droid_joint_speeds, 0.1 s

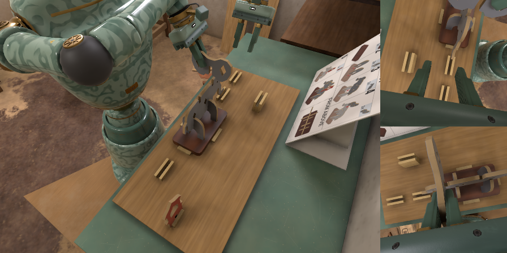R joints 110 -6 -84 102 -147 118 57, 417 118 249, 48 8 -87, 17 -99 0, 9. L joints 121 71 -103 111 -86 85 -68, 460 263 240, 9 -49 -87, -99 -17 -1, 40. Torso joints 292. Camera 771 -308 681, -42 41 -81, 75 66 -5

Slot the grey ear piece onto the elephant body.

[-0.09, 0.03, -0.07, 0.04, -0.06, -0.06, 0.05, 1.00, 0.00, 0.00, 0.00, 0.00, 0.00, 0.00, 0.00, 0.64, 0.000]
